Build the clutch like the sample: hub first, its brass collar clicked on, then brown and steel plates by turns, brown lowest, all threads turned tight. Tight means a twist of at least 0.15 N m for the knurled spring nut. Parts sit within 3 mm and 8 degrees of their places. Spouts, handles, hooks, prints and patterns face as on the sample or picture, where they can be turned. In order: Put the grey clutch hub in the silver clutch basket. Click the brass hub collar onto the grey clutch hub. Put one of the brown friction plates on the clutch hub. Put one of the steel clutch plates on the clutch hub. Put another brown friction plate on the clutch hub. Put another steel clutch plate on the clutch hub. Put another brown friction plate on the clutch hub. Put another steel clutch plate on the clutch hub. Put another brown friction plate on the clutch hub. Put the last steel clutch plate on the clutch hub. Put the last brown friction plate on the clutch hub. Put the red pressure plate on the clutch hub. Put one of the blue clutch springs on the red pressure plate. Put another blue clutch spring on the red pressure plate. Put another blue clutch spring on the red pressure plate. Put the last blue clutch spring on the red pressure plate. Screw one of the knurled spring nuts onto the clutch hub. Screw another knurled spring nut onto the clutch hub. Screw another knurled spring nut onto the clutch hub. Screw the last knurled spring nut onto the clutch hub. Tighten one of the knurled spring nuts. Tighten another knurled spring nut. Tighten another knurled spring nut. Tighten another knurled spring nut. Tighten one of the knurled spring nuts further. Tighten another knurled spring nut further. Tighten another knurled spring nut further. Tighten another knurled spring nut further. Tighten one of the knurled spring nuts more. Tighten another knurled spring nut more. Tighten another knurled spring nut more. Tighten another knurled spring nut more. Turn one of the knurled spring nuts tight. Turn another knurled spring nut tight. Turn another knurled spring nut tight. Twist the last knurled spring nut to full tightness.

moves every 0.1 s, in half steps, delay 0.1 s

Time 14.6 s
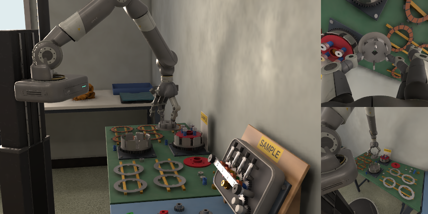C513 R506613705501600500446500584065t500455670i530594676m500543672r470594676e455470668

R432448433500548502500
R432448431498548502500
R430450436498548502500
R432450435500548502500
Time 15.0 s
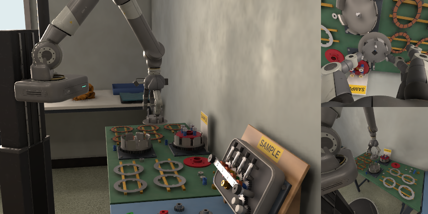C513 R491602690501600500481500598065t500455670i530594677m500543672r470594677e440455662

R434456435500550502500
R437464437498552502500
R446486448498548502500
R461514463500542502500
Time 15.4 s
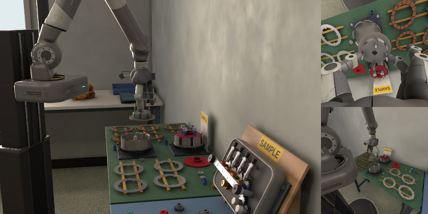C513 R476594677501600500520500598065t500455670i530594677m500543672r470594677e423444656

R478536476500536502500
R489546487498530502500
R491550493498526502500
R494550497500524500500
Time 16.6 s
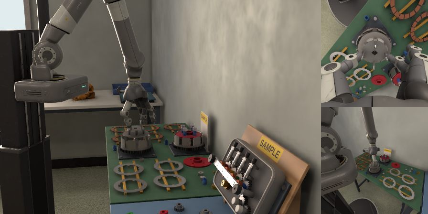C513 R470612671500600500558500581065t500455670i530594677m500543672r470594677e434451660

hold
hold
R500502498
R500508496500502500500
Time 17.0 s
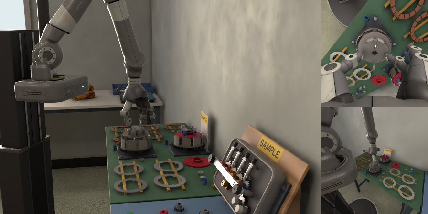C513 R470612671500600500558500581065t500455670i530594677m500543672r470594677e434451660

R500512496
R500512496
R500512498
R500512500
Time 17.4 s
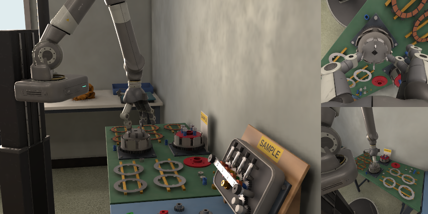C513 R470615670500600500559500581065t500455670i530594677m500543672r470594677e437453661

R498514500
R498514500
R500514500
R500516500
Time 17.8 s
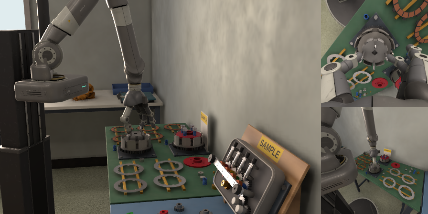C513 R470619670500600500559500581065t500455670i530594677m500543672r470594677e440455662

R500518500
R500516500
R498512500
R498508500t500518496m500470490
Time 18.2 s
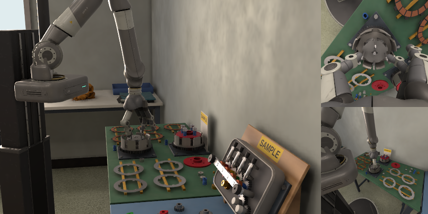C513 R470623670500600500559500581065t500455670i530594677m500543672r470594677e444458663

R500504500
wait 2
R500502498t500514497m500477493
Rt500505499m500492498
R498500500t500499501m500500501
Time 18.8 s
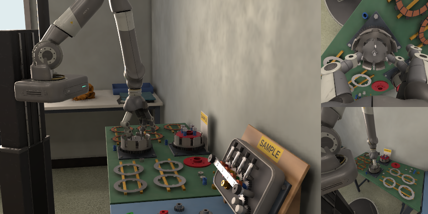C513 R470624670500600500559500581065t500455671i530594677m500543672r470594677e445459663

Rt500498504m500501504
R500500500t500497506m500502506
Rt500496504m500503504
Rt500495502i500515492m500504502r500515492
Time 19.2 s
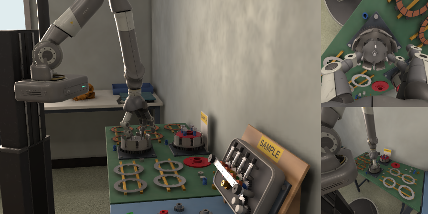C513 R470624670500600500559500581071t500452674i530594677m500547676r470594677e445459663

Ri500519489r500519489
Ri500519488r500519488
Rt500499500i500515489r500515489
Ri500511492r500511492
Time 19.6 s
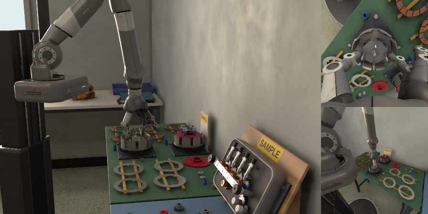C513 R470624670500600500559500581079t500448676i530611667m500550678r470611667e445459663

Ri500508494r500508494
Ri500505496r500505496
hold
hold
R500490500504500502500
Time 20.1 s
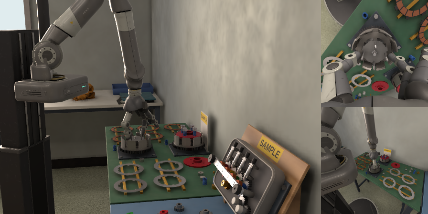C513 R470624670500600500559500581079t500448676i530624658m500550678r470624658e445459663

R500478500506500501500
R500464496506500501500
R500454496506504503500t500504499m500496499
R505452492506518503500t500510491m500488488
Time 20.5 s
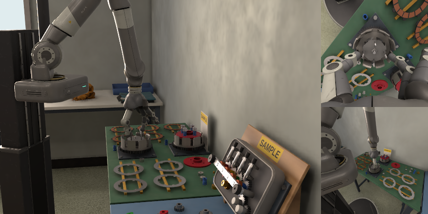C513 R470619670499600503559498581079t500448676i530624657m500550678r470624657e442456657

R513460483508536501500t500512487m500488487
R525478466508556501500t500513484m500488485e486490471
R538496453506568501500t500511489m500489492
R544506446504572502500m500490496
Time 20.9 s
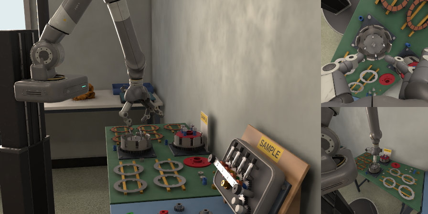C513 R473611666500600509578495562052t500460664i530624657m500536664r470624657e436451650

R546512444502574500500m500497499
R543514442500574498500t500502500m500497500
R543514442500574498500t500503501m500498500
R546514444500572500500t500494505m500496499
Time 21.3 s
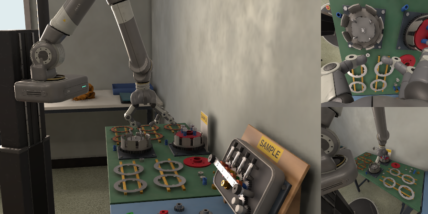C513 R483613654505599509599494509036t500469656i530624657m500528660r470624657e440454647

R546514444500572500500t500503501m500499500
R546514444498574498500
R544512444498572498500
R546512446500572500500
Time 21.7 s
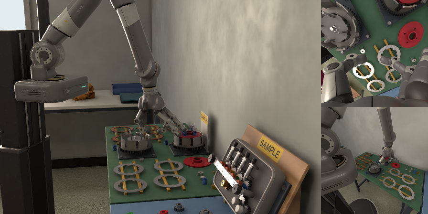C513 R494617641509599505588494453033t500469659i530624657m500525660r470624657e446459648

R546514446500572500500
R546514444498572500500
R546514444498574498500
R546514446498572498500
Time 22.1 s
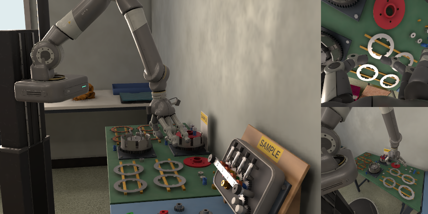C513 R504619628510600500549495413031t500472658i530624657m500526660r470624657e453466653

R546514444498572500500
R546514444500574500500
R546514444500574498500
R546514444498572498500
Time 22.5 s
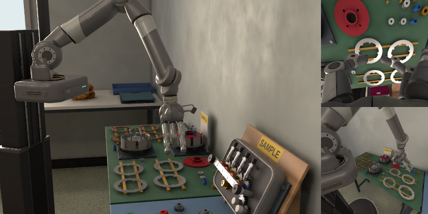C513 R514623616507600494494495400031t500472658i530624657m500526660r470624657e461477660

R548514444498572498500
R548514444498574500500
R545514442500574500500
R545514442500572498500
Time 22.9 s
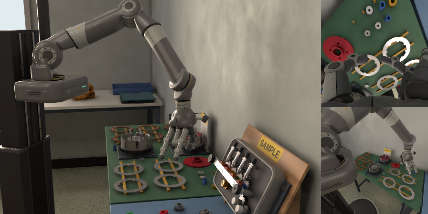C513 R523625605504599491447494416031t500472658i530624657m500526660r470624657e470493664

R545514442498572498500
R547514442498572498500
R547514442500572498500
R544514444500570498500
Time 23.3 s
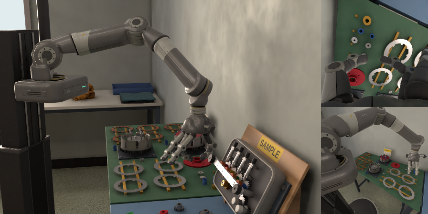C513 R533628592497599489409493458031t500472658i530624657m500526660r470624657e477511659

R540514449500562498500
R535516459500548498500
R529522465500534498500
R524528470500520498500
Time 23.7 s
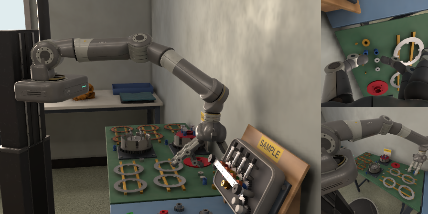C513 R543632580492599492401493511031t500472658i530624657m500526660r470624657e479527645

R518530476500510498500
R513526483500504498500
R509520487500502498500
R505510494
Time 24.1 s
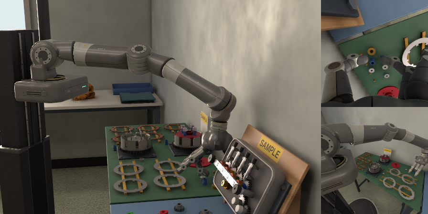C513 R547638574491599493403493522031t500472658i530624657m500526660r470624657e478537635

hold
hold
hold
hold
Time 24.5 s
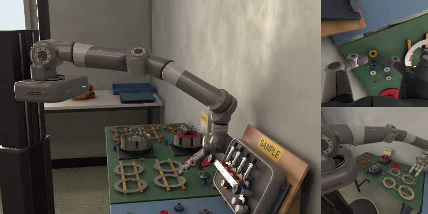C513 R548640573492599493403494522031t500472658i530624657m500526660r470624657e478539633

hold
hold
R500506500
R500514498
R500520498
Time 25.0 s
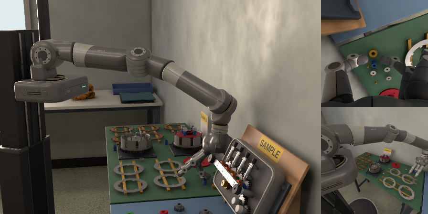C513 R548640574492599493403494522031t500472658i530624657m500526660r470624657e478539633

R502522498
R502518500
R500514498
R500508500
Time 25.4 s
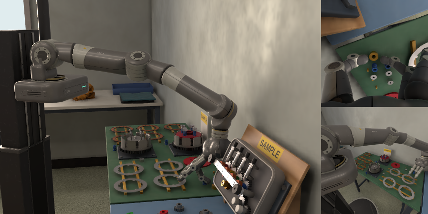C513 R548645573492599493403493522031t500472658i530624657m500526660r470624657e477543631

hold
hold
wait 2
Rt500507500m500495500
Rt500510500
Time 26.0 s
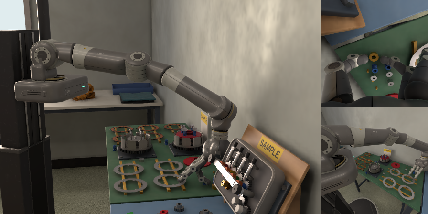C513 R548646573492599493403494522030t500472658i530624657m500526660r470624657e477543631

Rm500495500
Rt500503499m500495500
Rt500502499m500495500
Rt500497499m500499499
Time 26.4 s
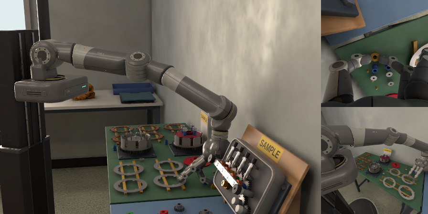C513 R548646573492599493403494522017t500480658i530624657m500520661r470624657e477543631

Rt500500498i500498502m500497498r500498502
Rt500501498i500493506m500496497r500493506
Rt500503499m500495498
Ri500492506r500492506
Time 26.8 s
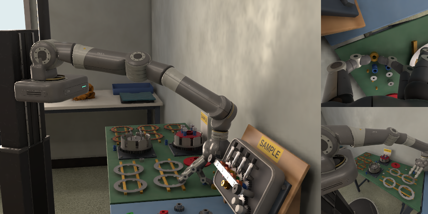C513 R548646573492599493403494522017t500478657i530620661m500518660r470620661e477543631

Ri500492506r500492506
Ri500492506r500492506
Ri500492505r500492505
R502496498i500493504r500492505
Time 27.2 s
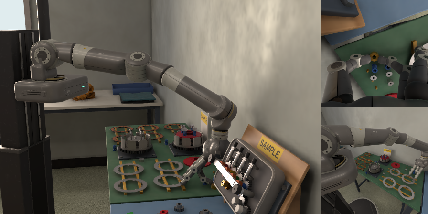C513 R548646573492599493403493522016t500478658i530611668m500518660r470615665e477543630

R502488498i500495503r500492505
R500478500i500494503r500492505
R498470502i500494503r500492505
R495458508500496498500
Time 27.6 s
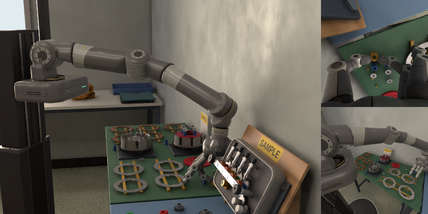C513 R548642573492599493403494522016t500478658i530603672m500518660r470606671e478541631

R487446517500490500500r500495502e507448556
R473450534500482500500
R460466551500472500500
R449480562500464502500
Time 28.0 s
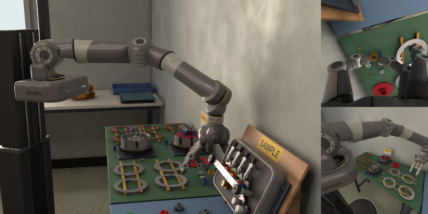C513 R544632579494600492401495512016t500478658i530600673m500518660r470599674e479530643

R442484571498458502500
R436484578498456502500
R435484582500454502500
R434484580500454502500
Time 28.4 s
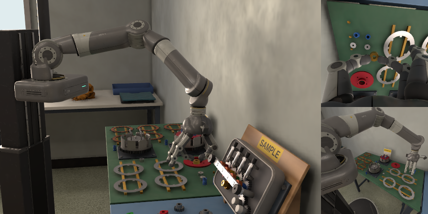C513 R533629592497599490401495484016t500478658i530600674m500518660r470599674e476513663

R434482580500454504500
R437482582500454504500
R436482580500454502500
R436482578500454502500
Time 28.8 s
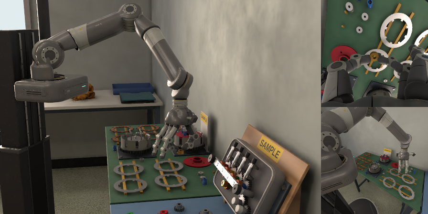C513 R517625613500599489416494446016t500478658i530600674m500518660r470600674e468495676

R436482578500454502500
R436484580500454502500
R436484580500456502500
R436482578500456502500
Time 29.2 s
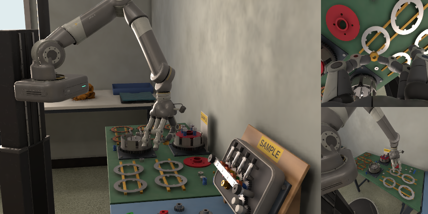C513 R502621630504599490441494420016t500478658i530600674m500518660r470600674e456479683

R436482578500454502500
R436484578500454502500
R434484578500454500500e440452505
R436482578502456500500
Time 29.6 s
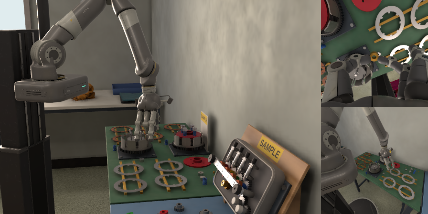C513 R488617648507599491473493404016t500478658i530600674m500518660r470600674e443465685

R436482578502456502500
R440486573500458502500
R453498560500466502500
R466512545500474502500
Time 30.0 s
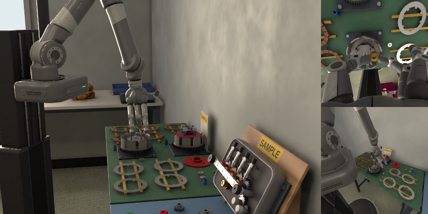C513 R475614664510599494506493400016t500478658i530600674m500518660r470600674e430456685

R480528526500486500500
R489538513502496500500
R495536506502498502500
R498524502
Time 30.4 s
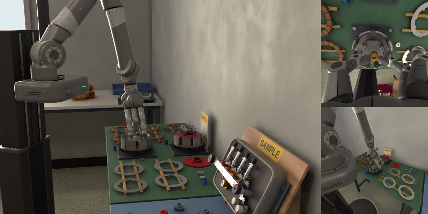C513 R470620670510599495515494401016t500478658i530600674m500518660r470600674e433457683

R498510502
R500502500
hold
hold
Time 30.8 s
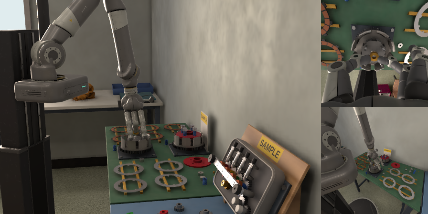C513 R470623670509599495516494401016t500478658i530600674m500518660r470600674e437459681

hold
hold
hold
R498504500
R498508500
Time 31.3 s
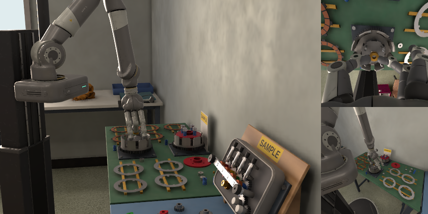C513 R470623670509599495516494401016t500478658i530600674m500518660r470600674e437459681

R498510500
R500510502
R500510502
R500510500
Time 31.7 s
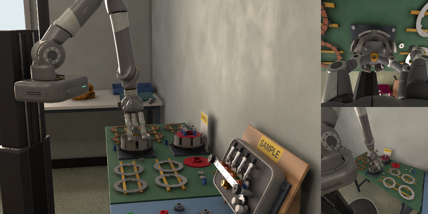C513 R470625670509599495516494401016t500478658i530600674m500518660r470600674e440460679

R500510498
R500510500
R500508500
R500506500
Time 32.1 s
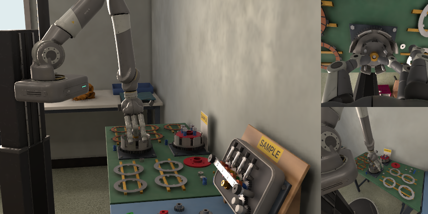C513 R470627670509599495516494401016t500478658i530600674m500518660r470600674e443462677

hold
hold
hold
R500502500502500500500t500508496i500503498m500489495r500504498
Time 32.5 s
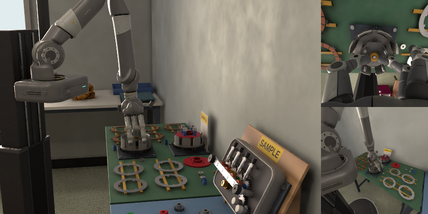C513 R470628670509599495516494401016t500479658i530600674m500518660r470600674e444462676

R500502500504500502500t500514492i500504498m500479488
Rt500519488i500501500m500471481r500501500
R500504500i500496502r500496502
R500508500i500494503r500494503
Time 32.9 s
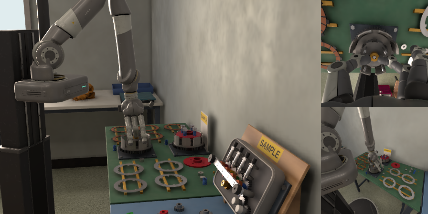C513 R470628670509600497516496401016t500479658i530603672m500518660r470602672e445462673

R500510500i500494503m500471482r500495503
R500512500t500518489r500496502
hold
hold
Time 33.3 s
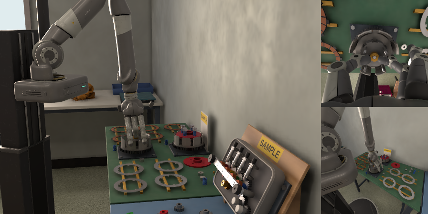C513 R470628670509600497516496401016t500479658i530596676m500519660r470596676e445462672

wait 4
R500514500
R500518500
R500522500
R500524500
R500528500t500520489i500499500m500468481r500499500
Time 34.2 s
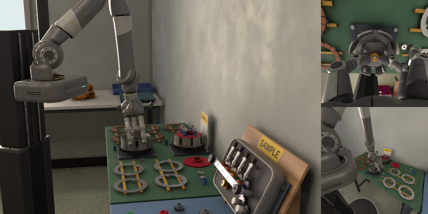C513 R470629670509600498516496401017t500479657i530596676m500519659r470595676e446462671

R500530500
hold
hold
hold
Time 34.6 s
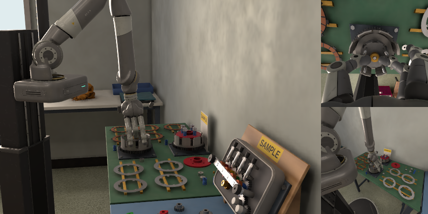C513 R470629671510600498516496401018t500479656i530595676m500520657r470594676e447463670

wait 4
R500520498
R500512498
R500506500
R500500500
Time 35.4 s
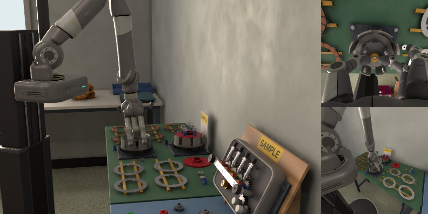C513 R470629670509600498516496401017t500479657i530595676m500519659r470594676e446463671

R500500500m500467480
hold
Rt500519488m500469480
Rt500518489m500471481
Rt500517489m500472482
Rt500516490m500473483
Rm500474484
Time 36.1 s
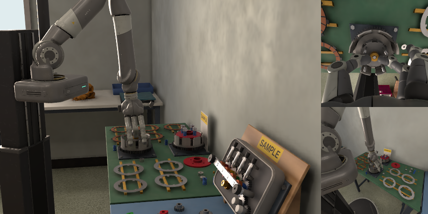C513 R470628670509600497516496401016t500479658i530595676m500519660r470594676e445462672

R500502500
R500500500
R500498500t500515491m500475485
hold
R500496500
R500494500
